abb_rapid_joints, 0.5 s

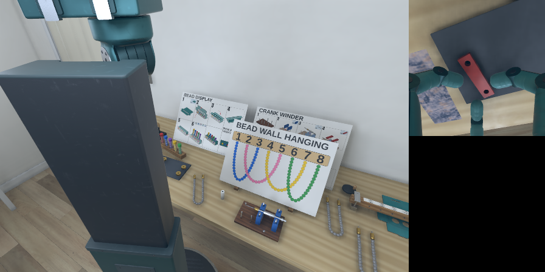R joints -46 26 52 -23 -44 -143, 446 335 16, 0 0 -100, -94 -35 0, 41, tips 0 -29 137, 25 14 136, -25 14 136. Torso joints 840. Base. Camera -426 -240 738, 83 10 -56, 10 -99 -3
MoveAbsJ [-46.0,26.1,52.4,-23.5,-43.7,-142.7], vmax, fine, tool0;
g_MoveTo 41.3;
Set_thumb [0.0,-29.1,136.6];
Set_index [25.0,14.4,136.1];
Set_middle [-24.9,14.4,136.4];
Set_torso [840.2];
Set_base [0.0,0.0,0.0];

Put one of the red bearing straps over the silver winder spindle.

MoveAbsJ [-45.9,26.9,48.8,-24.8,-41.0,-140.9], vmax, fine, tool0;
g_MoveTo 39.8;
Set_thumb [0.0,-26.0,136.6];
Set_index [23.3,13.3,136.2];
Set_middle [-23.1,13.4,136.5];
